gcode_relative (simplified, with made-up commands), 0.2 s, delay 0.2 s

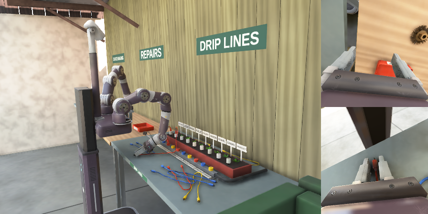R 168 -139 18, -79 31 -52, 37 93 -1, 25. L 322 433 155, 0 0 -100, 0 100 0, 94. Base. Camera -421 -1693 636, 45 88 -17, 89 -46 -4

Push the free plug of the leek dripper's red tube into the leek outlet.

T1 G91 G1 X0.0 Y0.0 Z0.0 A0.0 B0.0 C0.0 S0.0
